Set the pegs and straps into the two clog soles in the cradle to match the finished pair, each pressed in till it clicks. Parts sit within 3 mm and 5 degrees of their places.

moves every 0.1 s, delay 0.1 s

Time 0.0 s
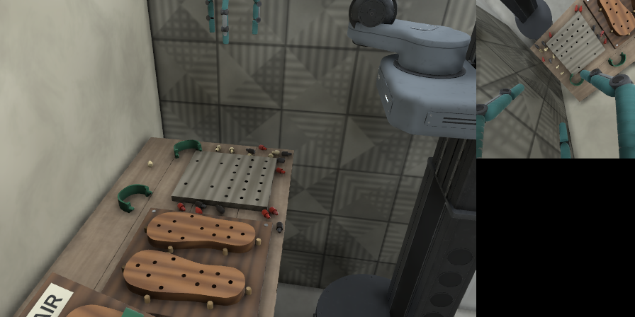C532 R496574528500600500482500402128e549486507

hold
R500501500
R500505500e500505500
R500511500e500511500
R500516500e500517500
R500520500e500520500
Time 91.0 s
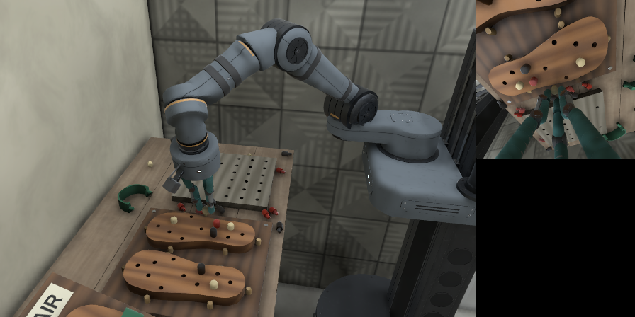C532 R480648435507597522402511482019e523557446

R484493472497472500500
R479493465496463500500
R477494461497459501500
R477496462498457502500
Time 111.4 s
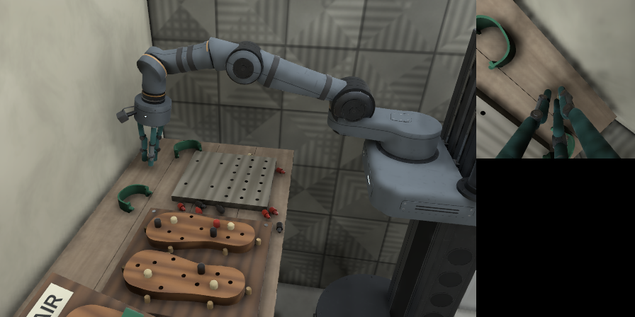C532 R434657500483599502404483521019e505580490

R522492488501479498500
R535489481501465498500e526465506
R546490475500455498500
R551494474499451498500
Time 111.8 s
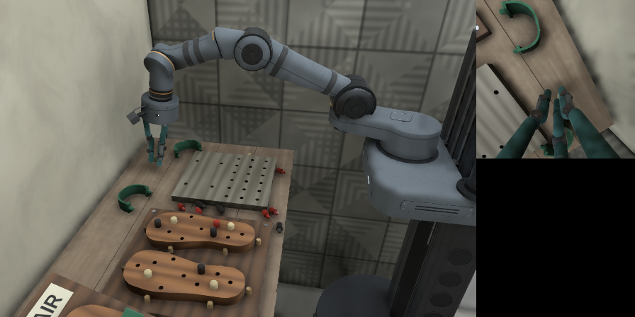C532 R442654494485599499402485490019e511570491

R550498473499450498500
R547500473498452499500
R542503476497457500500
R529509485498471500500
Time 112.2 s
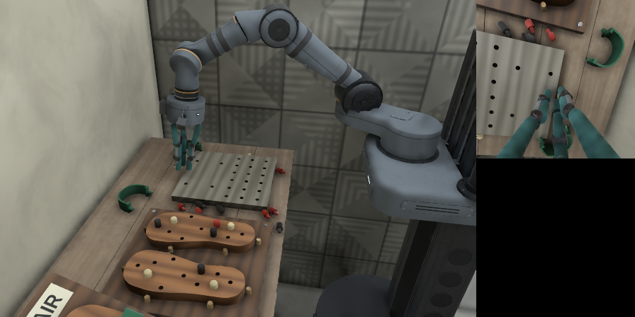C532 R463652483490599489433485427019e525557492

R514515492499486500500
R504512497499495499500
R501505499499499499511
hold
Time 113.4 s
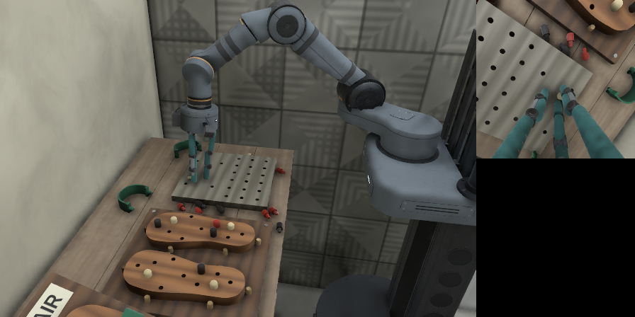C532 R472657478494599484456483412030e528556492

R500480500500502500500
R500472500500513498500
R500470499501525495500
R500480499501536493500
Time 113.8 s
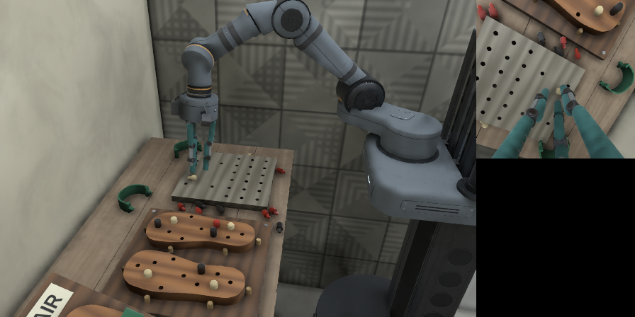C532 R472647478493599485445484418030e530553492

R500493499501544493500
R500500500502547493500
R500501500502547494500e496502494
R499500499502548494500
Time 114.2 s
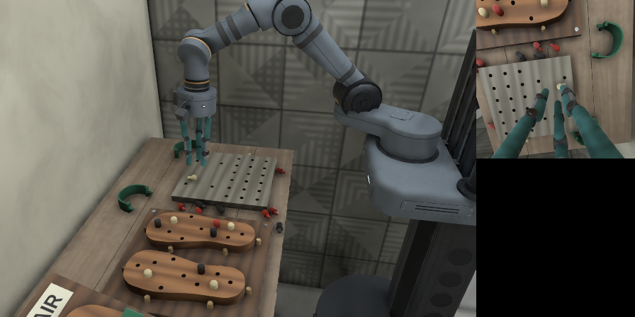C532 R472644478496599491405493468030e530550489

R500500500502548495500
R500500499503548496500
R500501499503547497500
R500504500503544497500
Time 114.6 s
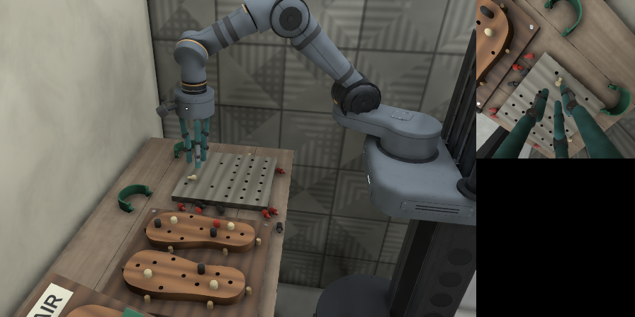C532 R471644478498600496408500538030e528551486

R500506501503539498500
R499508500502530499500
R500508499501520500500
R500505500501510500500
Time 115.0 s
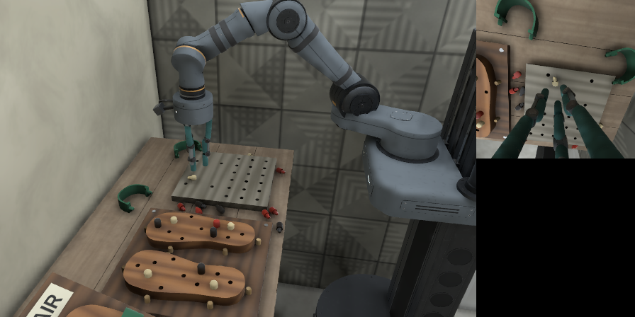C532 R471646478499600500436500577030e526551483

hold
hold
hold
hold
R499511500500504500500
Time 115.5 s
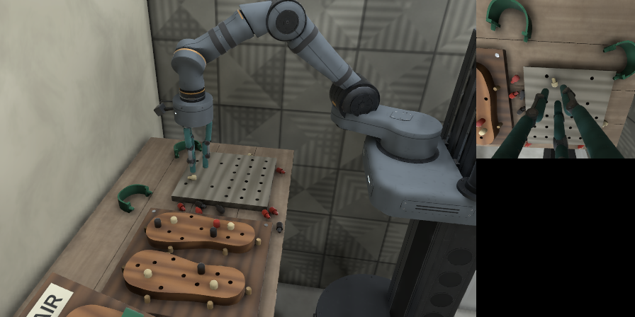C532 R471647478499600501443499582030e526551482

R499521499500507500500
R499523499500505500500
R499517500
R500509500
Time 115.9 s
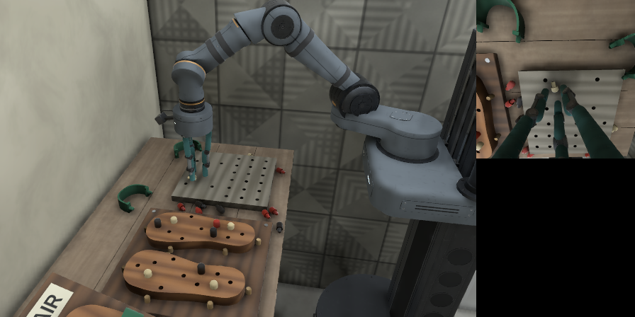C532 R471655478500600501449499586030e524554482

R500503500500500500487
hold
hold
hold
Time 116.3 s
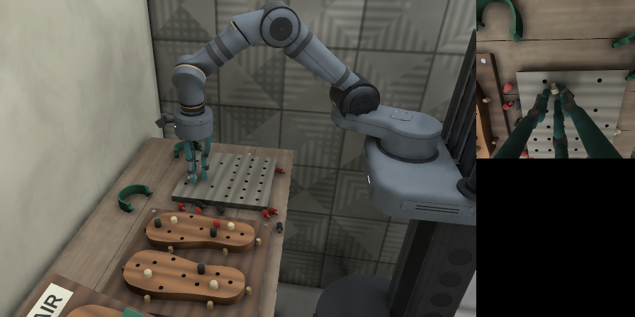C532 R471657478500600501449499586022e523555482

hold
hold
R501498500
R501488498500498500500
R502477494502494499500
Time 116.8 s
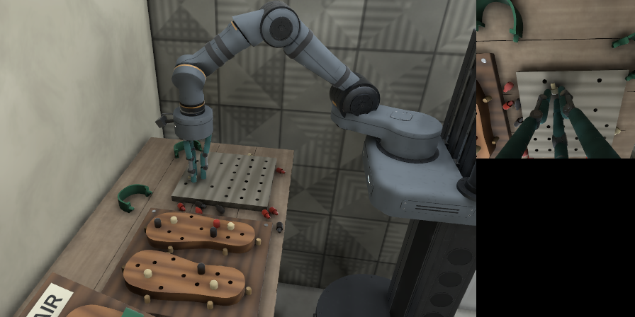C532 R471656478500600501449499586019e523555482

R505476479507482496500
R510481463512468493500
R512490454515460489500
R513497452515458486500
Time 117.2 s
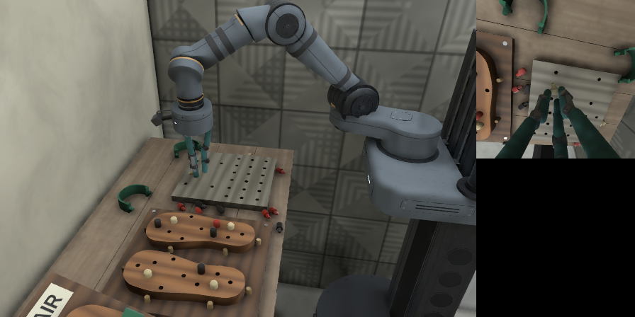C532 R473647469503599510428495570019e524552473

R513502453514459483500
R513503453513460481500
R512504457511465481500
R511507464509470483500
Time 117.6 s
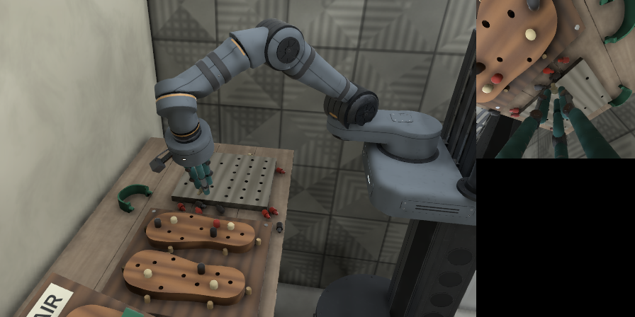C532 R479647449513593535401508515019e519559447

R506514480505482490500
R502518492502493496500
R499514498
R499507496
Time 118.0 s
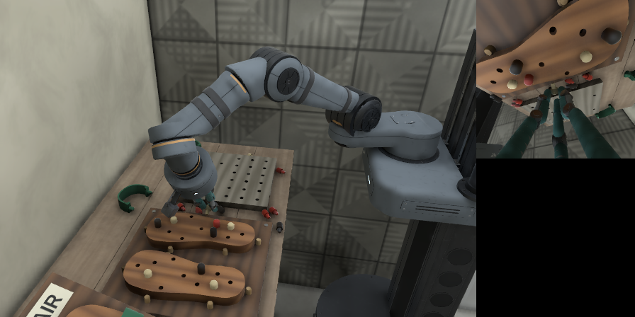C532 R481652439516586548404524488019e517568432

R499500494498500501500
R499496496495500502500
R498494497489500503500
R498494497484500505500e512478533
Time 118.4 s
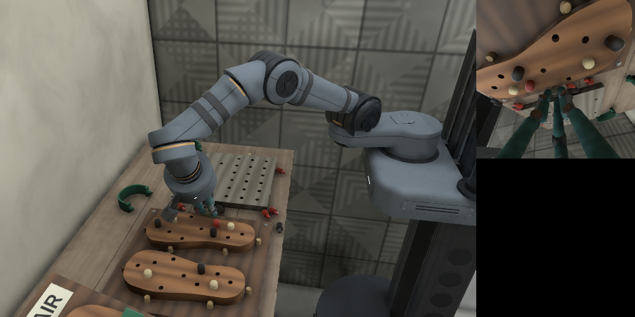C532 R481653437515588545404523487019e517567432

R499495496483500506500
R499496497486501505500
R499492497492501502500
R501487498498499500500
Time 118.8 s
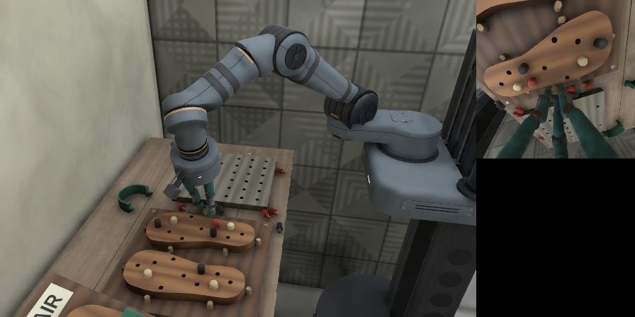C532 R480651436507597524402512483019e522559445

R507484495500496500500
R515485489501491500500
R526486479502484500500
R534490471502479500500
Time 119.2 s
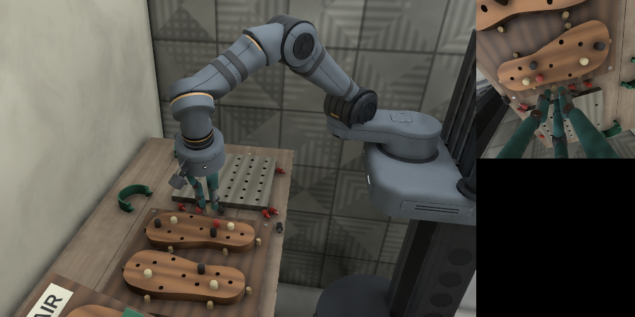C532 R482645434506597522403511479019e527554446

R535499470503479500500
R530508475503483500500
R522512481502489499500
R514511488501494499500
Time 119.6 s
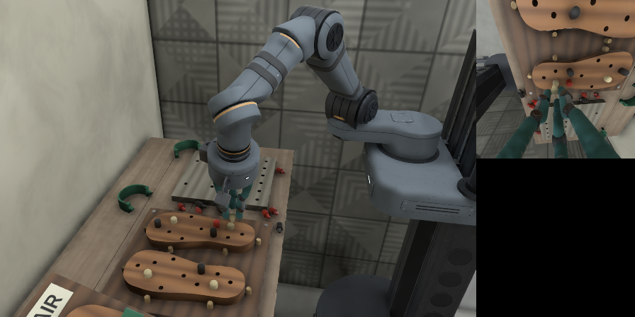C532 R497644421497596527414511450019e537549439

R507506495
R502502499
hold
hold
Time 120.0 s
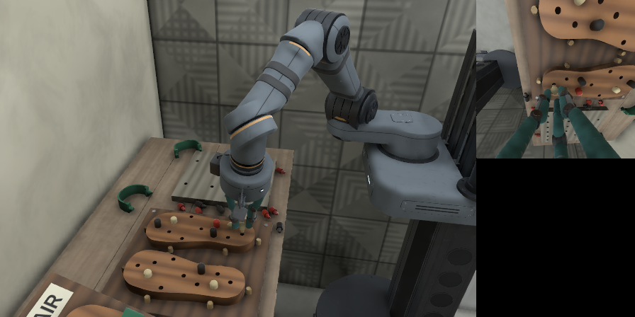C532 R501647418496596528417513445019e539550437

hold
R500502500501500499495
R500505500
R500507501501500500500
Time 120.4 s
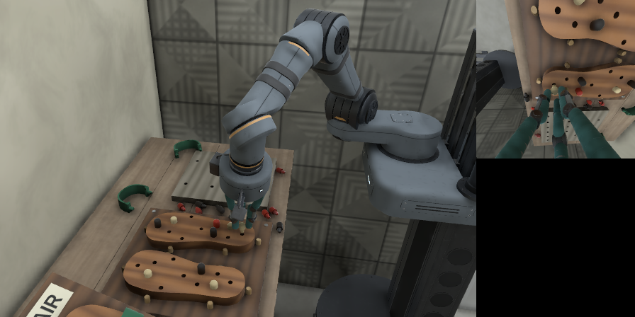C532 R501647418497596528417513445019e538550436

R500506503
R500504503
R500504500
hold
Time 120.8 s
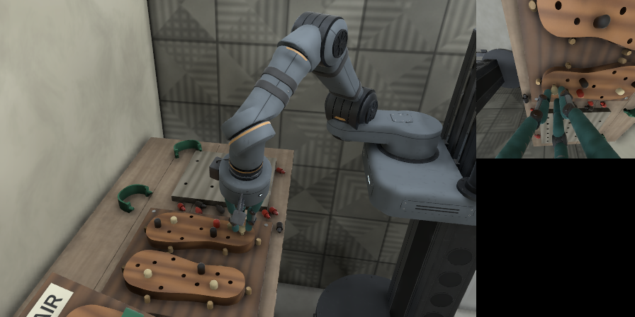C532 R501650419497596529417514446019e538551436

hold
hold
R500504499500500500492
R500508499
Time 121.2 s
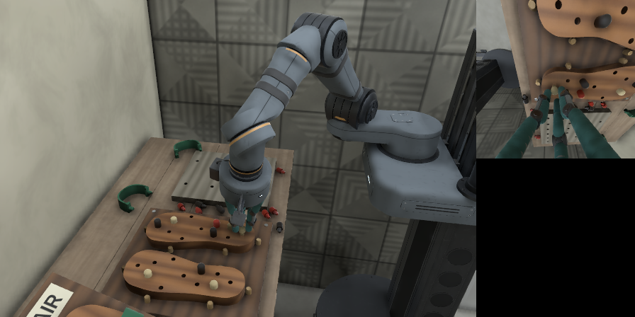C532 R501650419497596529417514446019e538551436

R500510499
R500511499
R500511499
hold
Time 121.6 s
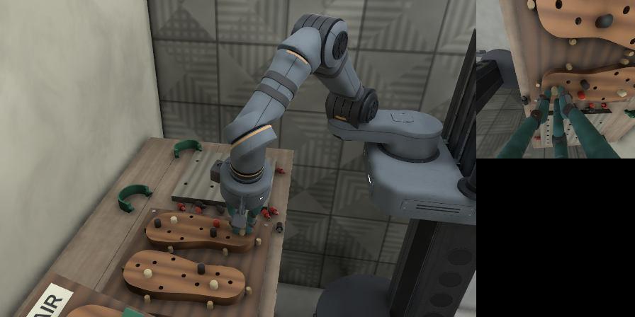C532 R501651418496596529417513446018e537552435

hold
hold
R500503500
R500500500500500500510
R500500500500500500509
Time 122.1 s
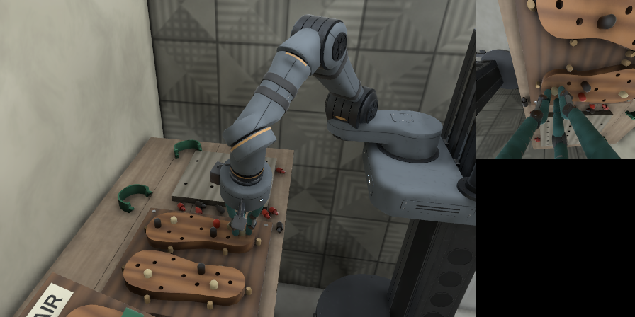C532 R501652418497596529417514446018e537552435

hold
hold
R500498500
R501489501499500499500
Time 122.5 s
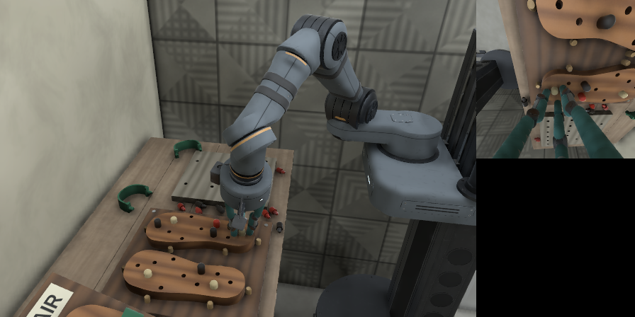C532 R501652418496596529417513446027e538552435

R505480504497498498500
R521482515491492494500
R537492525484486490522
R542503530481484490500
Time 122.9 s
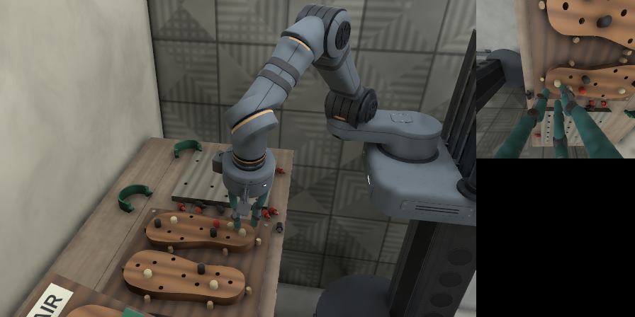C532 R503647419498597525419513443028e541547442

R540511528482486491500
R530515519488490493500
R518515511494495496500
R508510505498498498500
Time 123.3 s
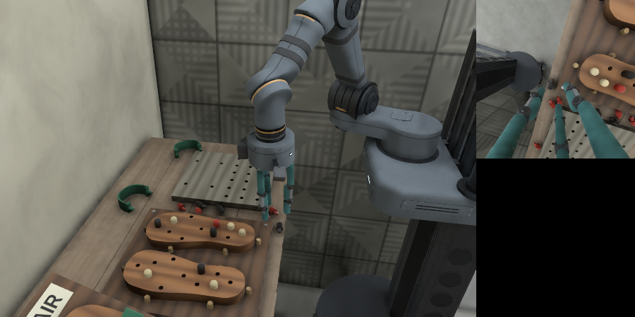C532 R521650432508600500436505424050e550540463

hold
R501500500
hold
hold
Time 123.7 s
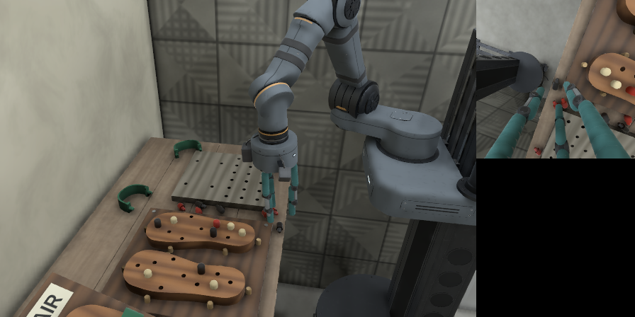C532 R523652433510599498437505422050e550540464

hold
R505505496500497500500
R510510492500494500500
R511515492500494500500
R508517494500496500500
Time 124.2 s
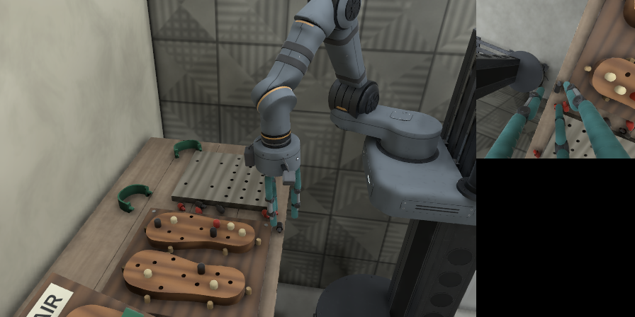C532 R526654431510599499441505420050e550541462

R504515498
R502511499
R501506500
R500502500500500500487
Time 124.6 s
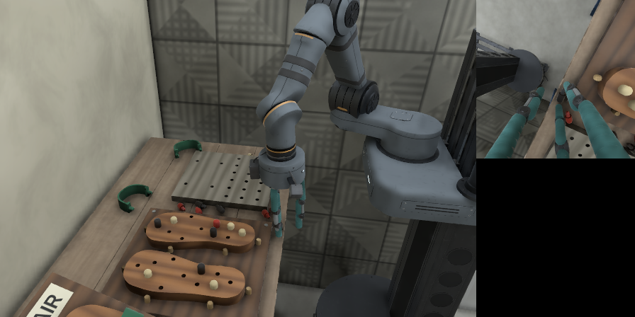C532 R528660430510599499444505418050e548543458

hold
R500500500
hold
hold
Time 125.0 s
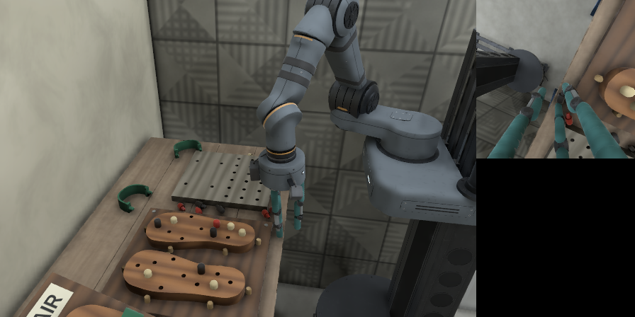C532 R528661430510599499444505418040e548543458

hold
R500498501
R498488502500501500500
R493478505500504500500
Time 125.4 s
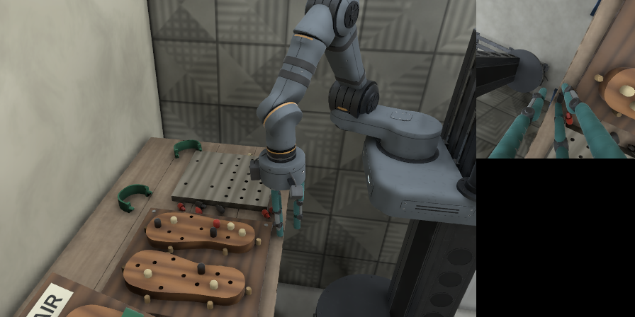C532 R528661430510599499444505418039e548543458

R479477516500513500500
R464484527500522501500
R456493534500527501500
R454499536500530500500e481509522
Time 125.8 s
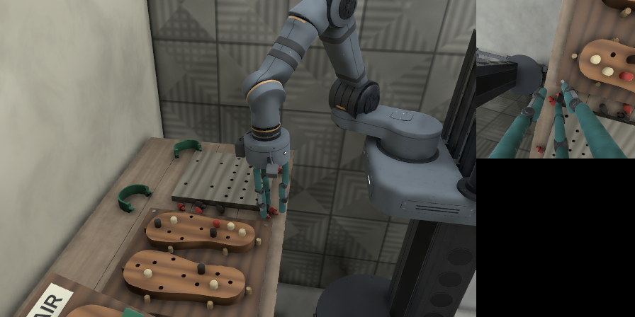C532 R519652436509600497429505429039e548540466

R453501536500530500500e478512521
R453500535500529500500e477512519
R455501533500528501500
R461503530501524501500
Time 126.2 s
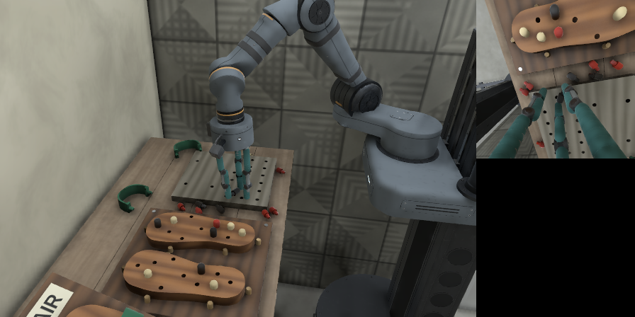C532 R497652454508599493404505472039e539545475

R475509519501516500500
R487514509500508501500
R496511502500502501500
R500504500500500501511
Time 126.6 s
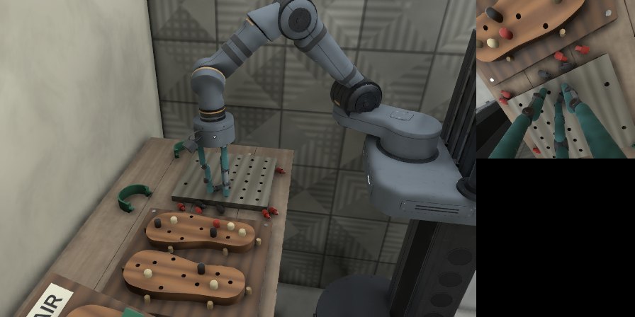C532 R488656461506599491400506492039e531550479

hold
hold
hold
R500498500
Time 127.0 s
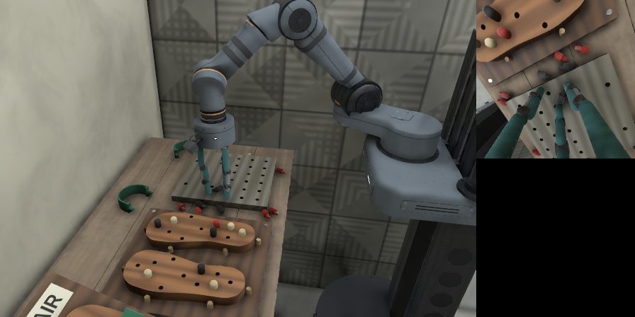C532 R488656461506599491400505492050e531550479

R500491500
R500483500501502500500
R501476503503510500500
R502474505504520501500
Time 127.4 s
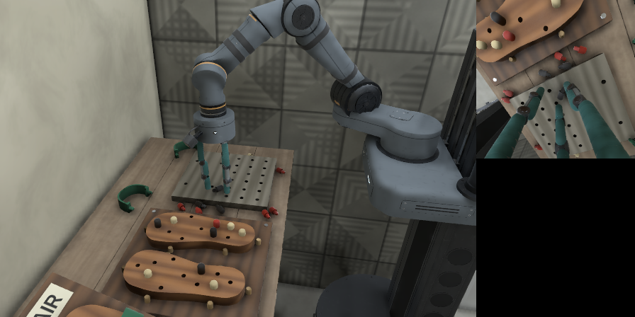C532 R488651461505600492400505495050e532548479

R503483507505527501500
R502495509506529502480
R502504508505523502500
R502508506503516501500
